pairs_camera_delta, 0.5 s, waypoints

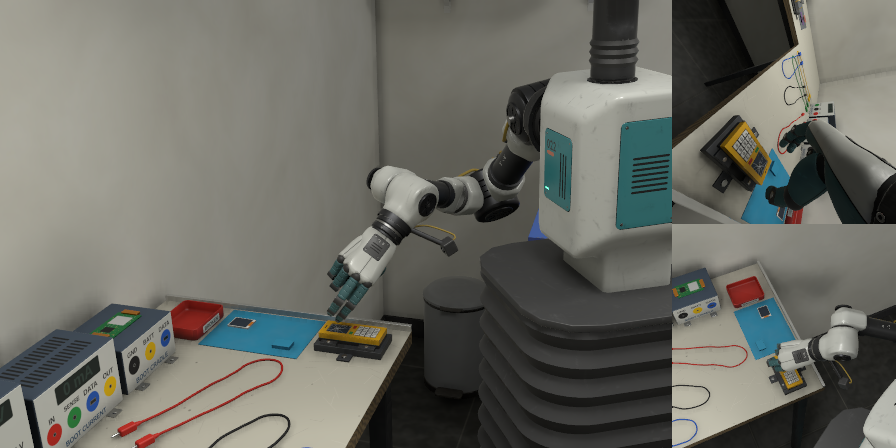R 15 140 1373, -50 73 47, -34 34 -88, 59, tips 15 9 124, 23 84 125, 6 84 125, -10 40 66, -22 39 60. Base. Camera 1545, -5 -94 -34

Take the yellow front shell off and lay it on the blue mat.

position x=+4 y=+8 z=+1 rotation rx=-3.4 ry=+3.5 rz=-9.2 grip=-5 thumb thumb_x=+0 thumb_y=+2 thumb_z=+0 index index_x=+0 index_y=-2 index_z=+0 middle middle_x=+0 middle_y=-2 middle_z=+0 ring ring_x=+0 ring_y=+0 ring_z=+0 little little_x=+0 little_y=-1 little_z=+0 | base forward=+0 left=+0 turn_left=+0.0
